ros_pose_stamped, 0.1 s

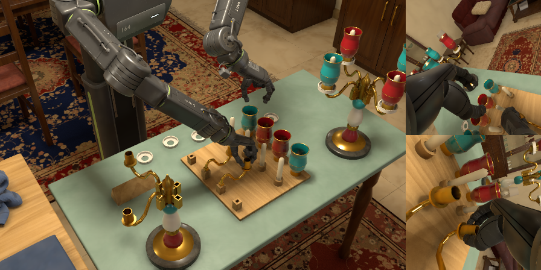R 572 20 83, 44 -7 -90, 15 99 0, 17, tips 13 25 104, 20 54 105, 5 55 105, -8 34 53, -18 33 48. L 578 34 330, 3 2 -100, -70 -71 -4, 37, tips 12 -14 104, 20 -64 105, 5 -64 105, -8 -34 55, -18 -33 50. Base. Camera 1187 -771 1090, -53 52 -67, 70 71 -1
right_pose: {position: {x: 0.5721, y: 0.0198, z: 0.0834}, orientation: {x: 0.075, y: 0.971, z: -0.017, w: 0.226}}
right_gripper: {position: 0.0169}
right_thumb: {thumb_x: 0.0125, thumb_y: 0.0248, thumb_z: 0.1037}
right_index: {index_x: 0.0197, index_y: 0.0540, index_z: 0.1046}
right_middle: {middle_x: 0.0046, middle_y: 0.0546, middle_z: 0.1047}
right_ring: {ring_x: -0.0084, ring_y: 0.0337, ring_z: 0.0529}
right_little: {little_x: -0.0175, little_y: 0.0326, little_z: 0.0479}
left_pose: {position: {x: 0.5783, y: 0.0335, z: 0.3298}, orientation: {x: -0.925, y: 0.380, z: -0.012, w: 0.016}}
left_gripper: {position: 0.0374}
left_thumb: {thumb_x: 0.0121, thumb_y: -0.0144, thumb_z: 0.1040}
left_index: {index_x: 0.0204, index_y: -0.0644, index_z: 0.1054}
left_middle: {middle_x: 0.0047, middle_y: -0.0644, middle_z: 0.1051}
left_ring: {ring_x: -0.0083, ring_y: -0.0338, ring_z: 0.0552}
left_little: {little_x: -0.0182, little_y: -0.0326, little_z: 0.0501}
base: {forward: 0.0000, left: 0.0000, turn_left: 0.000}

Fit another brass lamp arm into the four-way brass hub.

right_pose: {position: {x: 0.5725, y: 0.0203, z: 0.0847}, orientation: {x: 0.075, y: 0.971, z: -0.016, w: 0.226}}
right_gripper: {position: 0.0019}
right_thumb: {thumb_x: 0.0143, thumb_y: 0.0413, thumb_z: 0.0981}
right_index: {index_x: 0.0187, index_y: 0.0451, index_z: 0.1027}
right_middle: {middle_x: 0.0052, middle_y: 0.0456, middle_z: 0.1017}
right_ring: {ring_x: -0.0083, ring_y: 0.0337, ring_z: 0.0506}
right_little: {little_x: -0.0166, little_y: 0.0326, little_z: 0.0461}
left_pose: {position: {x: 0.5784, y: 0.0336, z: 0.3297}, orientation: {x: -0.925, y: 0.380, z: -0.012, w: 0.016}}
left_gripper: {position: 0.0375}
left_thumb: {thumb_x: 0.0121, thumb_y: -0.0145, thumb_z: 0.1040}
left_index: {index_x: 0.0204, index_y: -0.0638, index_z: 0.1053}
left_middle: {middle_x: 0.0047, middle_y: -0.0640, middle_z: 0.1050}
left_ring: {ring_x: -0.0083, ring_y: -0.0339, ring_z: 0.0553}
left_little: {little_x: -0.0180, little_y: -0.0325, little_z: 0.0501}
